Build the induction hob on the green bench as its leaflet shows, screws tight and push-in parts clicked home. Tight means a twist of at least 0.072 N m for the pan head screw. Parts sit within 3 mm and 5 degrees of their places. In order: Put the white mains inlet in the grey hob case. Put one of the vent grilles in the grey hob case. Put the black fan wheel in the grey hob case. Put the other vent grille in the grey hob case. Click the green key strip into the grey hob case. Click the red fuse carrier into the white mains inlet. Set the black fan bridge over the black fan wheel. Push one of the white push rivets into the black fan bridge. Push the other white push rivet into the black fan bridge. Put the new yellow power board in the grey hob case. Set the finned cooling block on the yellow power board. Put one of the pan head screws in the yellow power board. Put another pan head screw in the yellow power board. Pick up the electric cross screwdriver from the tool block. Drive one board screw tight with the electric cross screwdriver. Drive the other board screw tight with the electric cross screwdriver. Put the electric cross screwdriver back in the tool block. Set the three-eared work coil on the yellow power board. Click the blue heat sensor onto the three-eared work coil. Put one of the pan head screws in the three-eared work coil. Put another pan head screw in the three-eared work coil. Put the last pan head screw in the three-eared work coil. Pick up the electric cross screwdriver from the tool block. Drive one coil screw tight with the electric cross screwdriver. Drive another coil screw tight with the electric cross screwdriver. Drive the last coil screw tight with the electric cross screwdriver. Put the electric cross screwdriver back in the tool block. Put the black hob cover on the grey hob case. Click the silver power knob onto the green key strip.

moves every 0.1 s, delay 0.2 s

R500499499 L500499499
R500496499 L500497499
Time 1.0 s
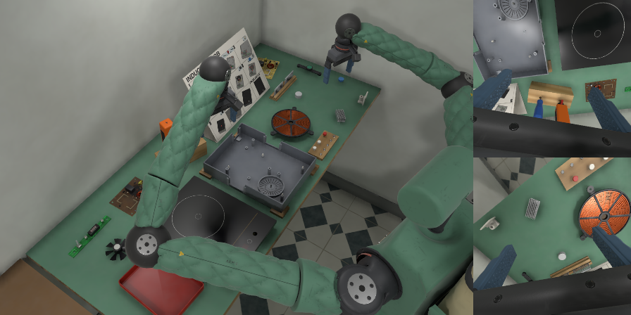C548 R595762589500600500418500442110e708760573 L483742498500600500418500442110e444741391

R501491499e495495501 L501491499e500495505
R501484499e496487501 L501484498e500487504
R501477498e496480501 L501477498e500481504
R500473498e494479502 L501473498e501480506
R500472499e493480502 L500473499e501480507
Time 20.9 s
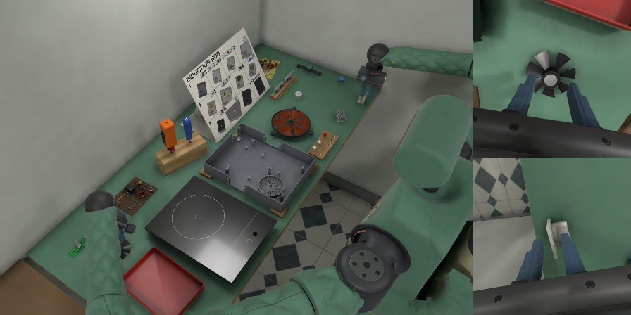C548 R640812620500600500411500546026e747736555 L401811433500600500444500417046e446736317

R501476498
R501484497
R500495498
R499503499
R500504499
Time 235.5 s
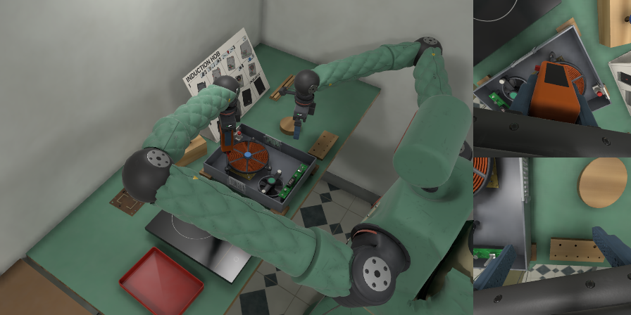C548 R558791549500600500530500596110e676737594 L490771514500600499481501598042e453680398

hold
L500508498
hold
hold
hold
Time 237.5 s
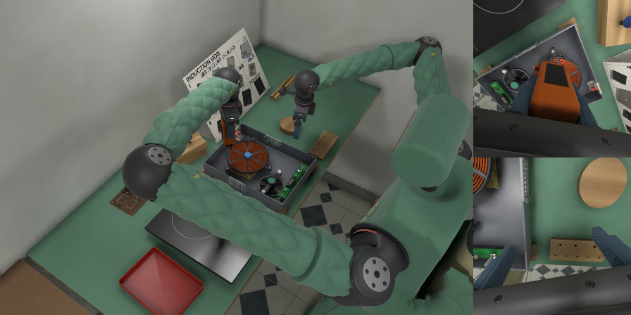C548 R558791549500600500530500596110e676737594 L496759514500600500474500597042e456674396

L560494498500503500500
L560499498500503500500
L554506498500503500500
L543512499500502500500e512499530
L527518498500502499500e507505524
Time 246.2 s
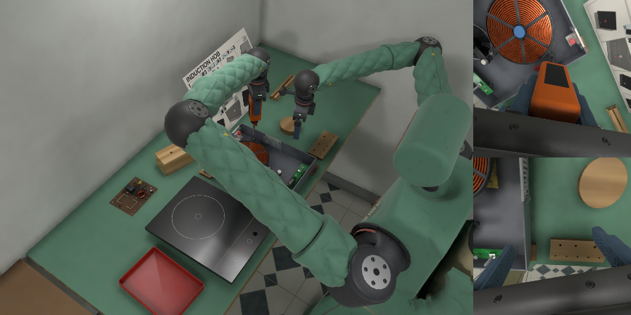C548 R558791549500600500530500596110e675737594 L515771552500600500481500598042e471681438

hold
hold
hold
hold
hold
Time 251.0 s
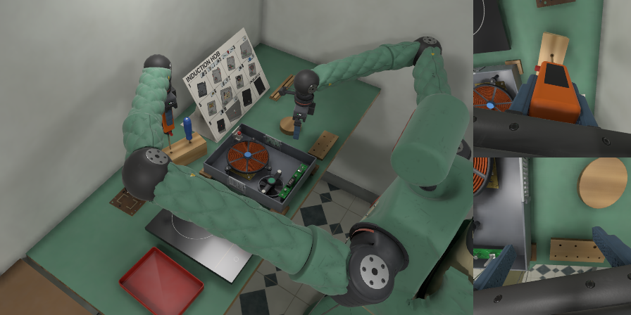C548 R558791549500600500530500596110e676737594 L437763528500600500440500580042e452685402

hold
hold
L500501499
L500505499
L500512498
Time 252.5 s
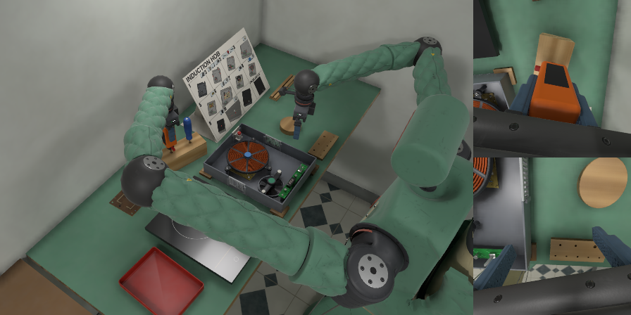C548 R558791549500600500530500596110e676737594 L437782528500600500440500580042e449694404

hold
L500499498500500500522
hold
hold
hold
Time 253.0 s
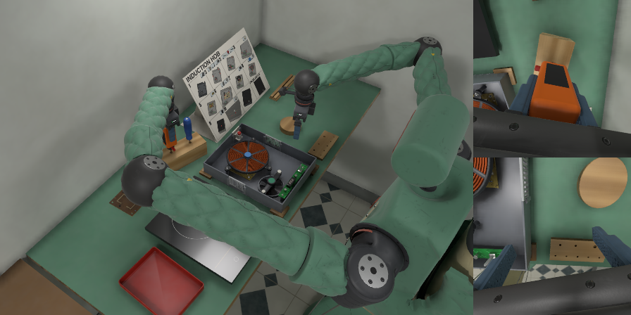C548 R558791549500600500530500596110e676737594 L437782528500600500440500580062e449694405

hold
hold
R493497489500497500500 L500487499
R485496478500494500500 L500474499
R474496465500488500500 L500460498500501500500
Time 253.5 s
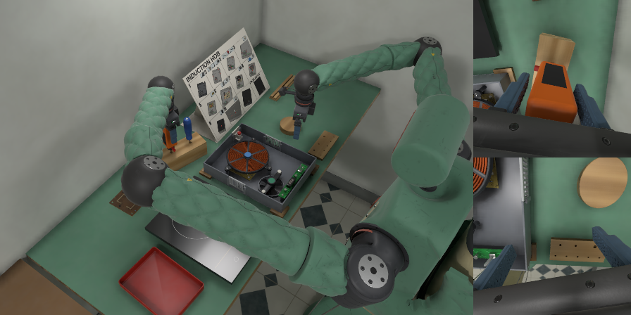C548 R557791548500600500528500596110e675737594 L437781528500600500440500580064e449693404

R466498455500482500500e438501507 L501454495500503500506
R462499449500476500500e429500505 L504459482500509500500
R460499446500472500500e424501501 L507468467500515500500
R460500444500469500500e423503497 L511483450500523499500
R460500445500468500500e425504493 L513494441500530499505
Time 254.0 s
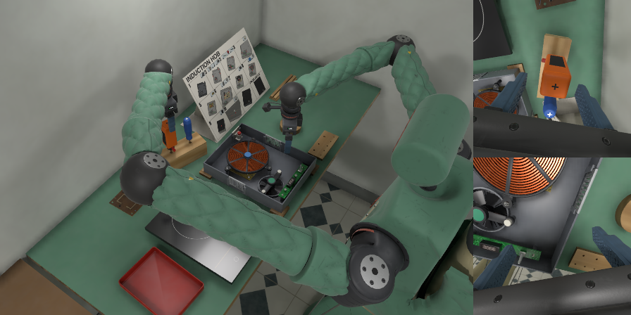C548 R539791523500600500489500599110e644737596 L439761519499600500453500588070e450685396

R461501446500467500500e426505488 L514504436500536500500e489508447
R461503447500468501500e428506484 L515508437500539500506
R461505446499468501500e428506480 L516512437500543500500
R462508449499471500500 L515515439499544499505
R463515451500474500500 L515515439499546499500e493525448
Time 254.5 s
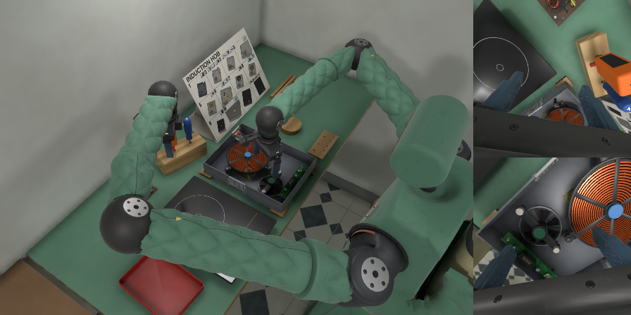C548 R521793498500600500441500580110e607737589 L446764491499600501511499599081e446688365

R468522456500479501500 L515515440499547500506e496523449
R479526470500486501500 L515517441500547500500e499524449
R491526487499492501500 L516519442499547500505e502527450
R499519498499496501500 L516518443499547500500e505527449
R502512501 L516520443499547500505e507531447
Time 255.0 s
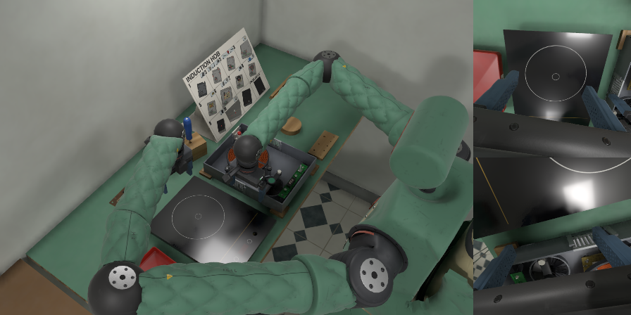C548 R507804479501600500418500557110e584743578 L453773460500600501581500559097e446700335

R501504501 L514522442500545499500e511531446
L513524442500543499504e515530447
L514527442500541500500
L514529448499536500503
L512537454499532500500
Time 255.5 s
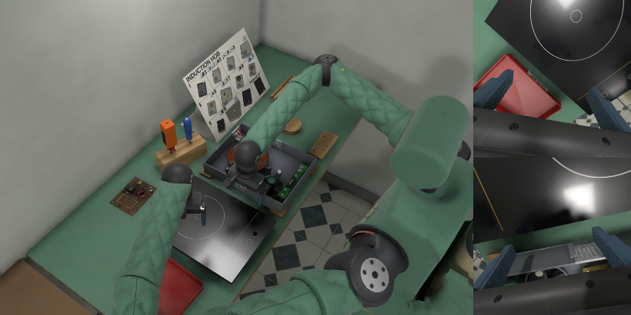C548 R507807479500600500417500555110e584746578 L460785431500600501599500484106e454715305

L509541465499526500500
L506538479500518500500
L504530491500511500500e501507497
L502519498500505500500
R502499500 L501509500
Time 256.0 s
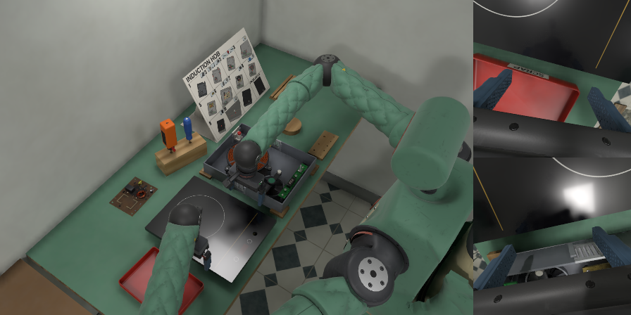C548 R507807479500600500417500556110e584746579 L464804415500600500584500446109e461727291

L502503500
hold
hold
hold
hold
hold
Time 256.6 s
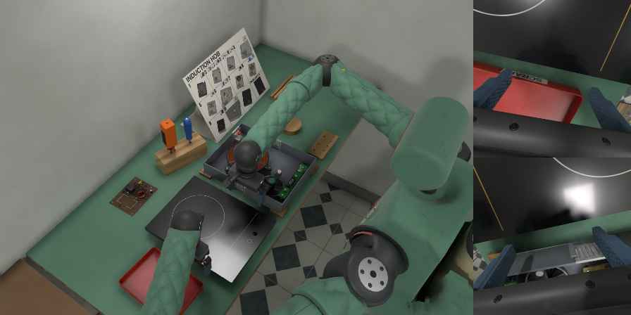C548 R507807479500600500417500556110e584746579 L464807415500600500583500445109e461728291

R502499501
L502498501
R502499501
L502498501
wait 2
R502502499 L501503500
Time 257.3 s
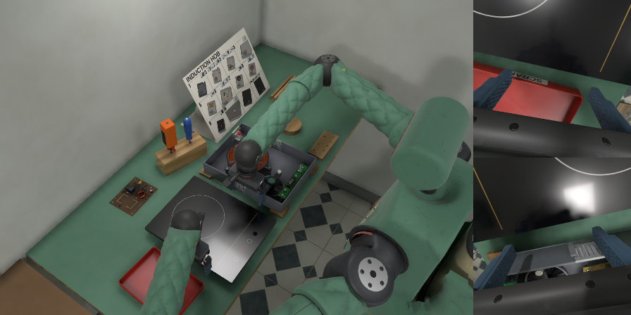C548 R507808480500600500417500556110e584746579 L464807415500600500583500445109e460727292

R502506499 L501507500
R502510499 L501511500
R501512500 L501512501
R501512500 L501512501
R501511500 L502511500
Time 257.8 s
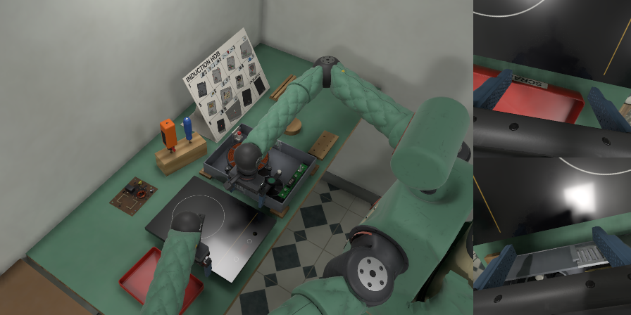C548 R507812479500600500417500556110e584748579 L464812415500600500583500445109e460728293

R500507498 L503506502
R498502496 L504501504
R497499495 L505498506
R497498495 L505498506
R498499495 L505498505
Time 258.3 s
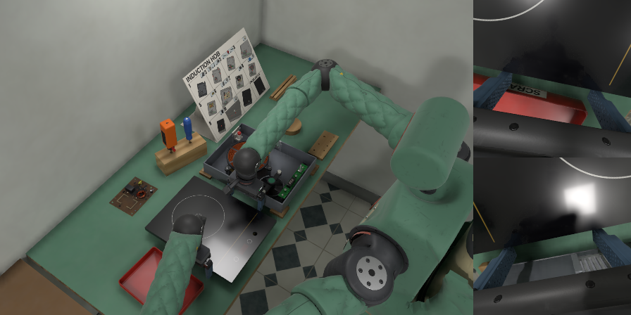C548 R506815478500600500417500556110e583751578 L465815417500600500583500445109e458729295

R498498494 L505498505
hold
hold
R498489493 L506489506
R499477495 L506477507e497490507
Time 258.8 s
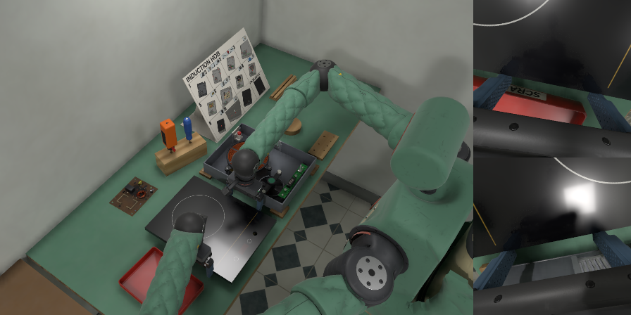C548 R506815478501600501417500555110e582750577 L465815417499600499583500444109e457728296

R502461500 L510461513
R508452509 L516452521
R518452522 L526453534
R525461534 L533461546e477471553
R530470543 L537470555e475466568
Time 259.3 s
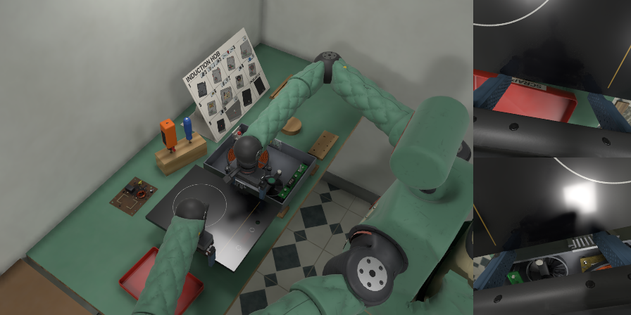C548 R510798484501600501417500556110e589741581 L469799423500600499583500444109e455721301

R532477546 L539477559e476468574
R532483546 L540483558e480474576
R534486546 L541486558e483476578
R534490547 L541489559e487479582
R535492547 L541491560e491483583
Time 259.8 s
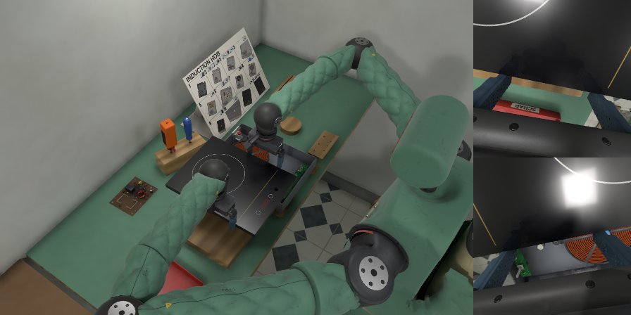C548 R529788513501600501417500555110e621736593 L488789452500600498583499445110e444706335

R534495547 L541495560e495487582
R534500547 L540500559e500491583
R531509542 L537509555
R526517535 L533516548
R515522519 L522521532
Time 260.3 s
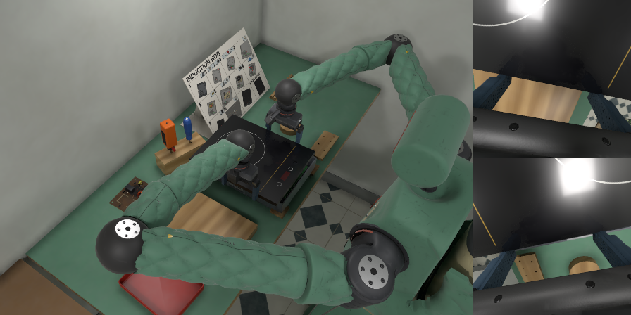C548 R545790538500600501417500555110e656737596 L504790477500600498583499445110e442699374

R505521506e508508499 L512522518
R498515495e496506500 L505516507e501510517
R497509492 L504509504e500506511
L504501505
hold
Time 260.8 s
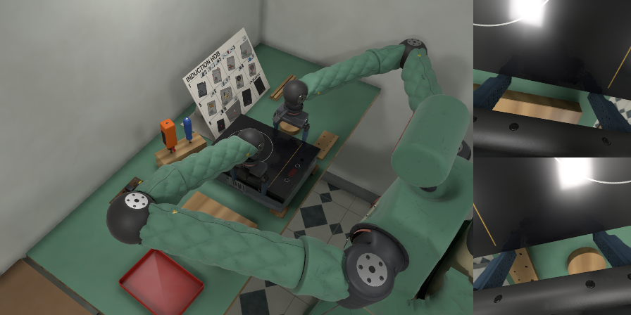C548 R550800545501600501417500555110e664740595 L509800484500600498583499445110e442704387

hold
hold
hold
R496497492 L503497504
R495499491 L502498503
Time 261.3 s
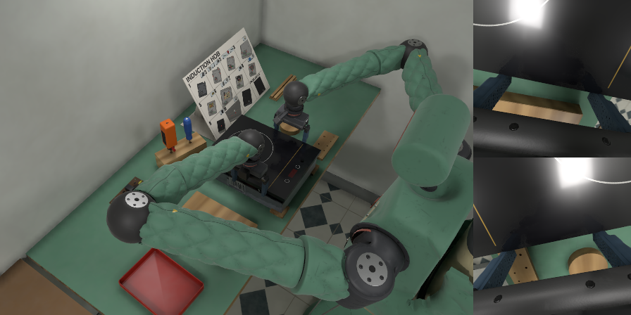C548 R550800545501600501417500555110e665741595 L509801485500600498583499444110e442704387

R494500491 L501500503
R495502491 L501501503
R496502492 L502502504
R497503492 L503502504
R497503493 L504503505
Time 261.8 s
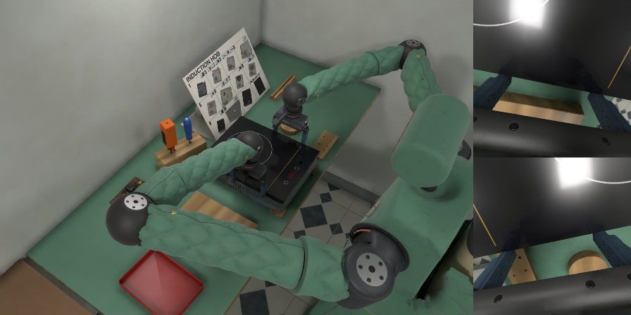C548 R549802545501600501417500556110e664741595 L509803484500600498583499444110e442705387

R497503493 L504503504
R496503493 L503502504
R496503492 L503502504
R496502492 L503502505
R497502493 L503503505
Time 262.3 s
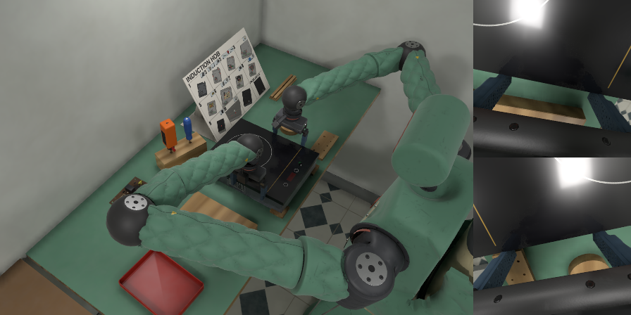C548 R549806545501600501417500555110e663743595 L509806484500600498583499445110e441707387

R497503493 L504502505
R497503493 L503503504
R496502492 L503502504
L503501504
hold
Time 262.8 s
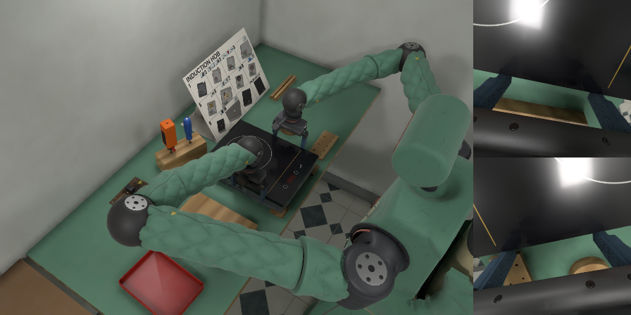C548 R549808545500600502417499555110e664744595 L509808484500600499583500444110e441709388

hold
L503500504
R497498493 L503499504
R499498496 L501499501
R501498499 L499499498
R503498502 L497499495
R505498504 L496498492
R504498503 L497498493
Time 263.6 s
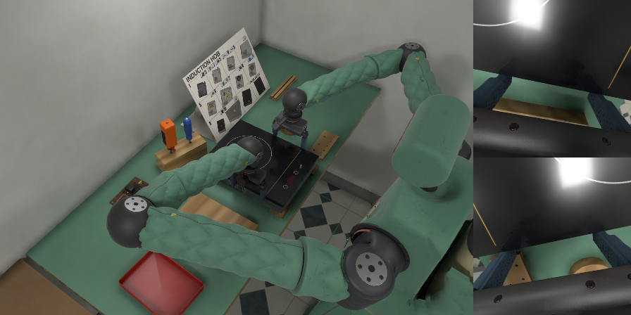C548 R549808545500600500417500555110e665744595 L508808484500600500583500444109e441709386

hold
hold
hold
hold
R500498498
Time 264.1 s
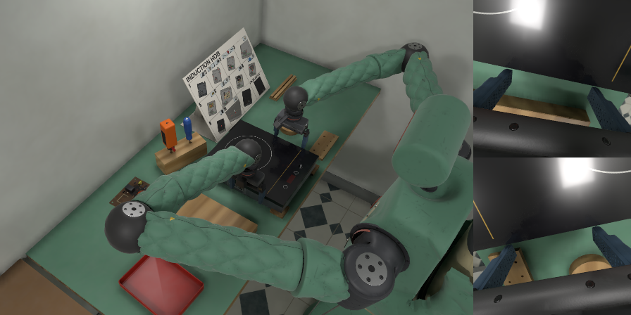C548 R550808546500600500417500556110e666744595 L507808482500600500583500445109e440709384

R499498497 L500499497e500499501
R499498497 L499499497
hold
hold
hold
R500487499 L501489499
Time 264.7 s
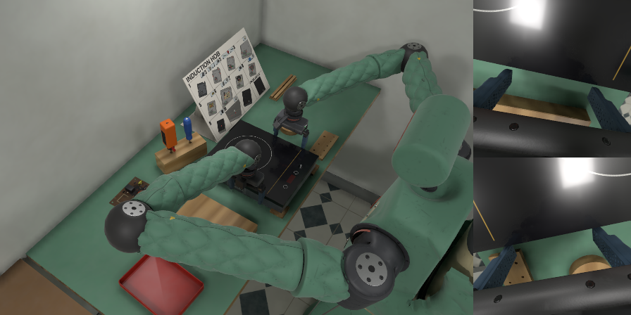C548 R550808546500600500417500556110e666744595 L507808482500600500583500445109e441708384

R501475500501500500496 L501478499
R503465508e502486500 L504463499
R505464521500500500488e510485499 L507453499
R509471539e520490497 L511449500
R514482554500500500491e527495496 L514451501
